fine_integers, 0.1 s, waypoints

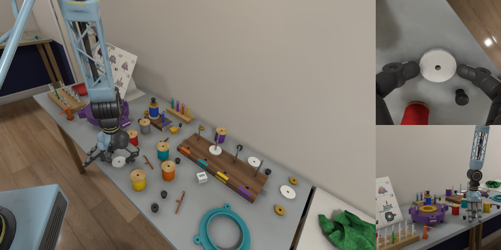R 441 -193 11, 0 1 -100, 16 99 1, 54, tips 0 -40 163, 30 125 157, 0 38 166, -30 125 157. Base. Camera -113 -321 645, 75 -22 -63, -22 -97 8
44079,-19271,1114,-2545,-31281,-148,5446,0,-3981,16305,3035,12491,15676,0,3795,16561,-3034,12462,15711,0,0,0

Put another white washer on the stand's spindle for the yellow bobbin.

44082,-19270,960,-2688,-31331,-98,4395,0,-3477,15812,3034,12569,15653,0,3193,16013,-3034,12488,15689,-30,0,-7
